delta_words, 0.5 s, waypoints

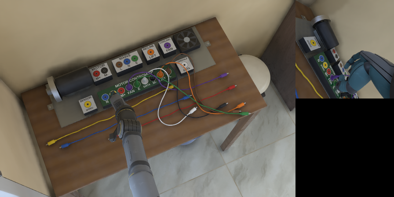R -109 1284 466, 13 93 35, -52 -24 82, 11, tips 14 23 90, 15 56 91, 5 37 62. Base. Camera 1424, -1 94 35, 100 1 0

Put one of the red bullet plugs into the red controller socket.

R left 9 down 41 near 59 tipnear 19 cw 2 tipleft 20 open 1t500500500i500500500m500500500 B500500500
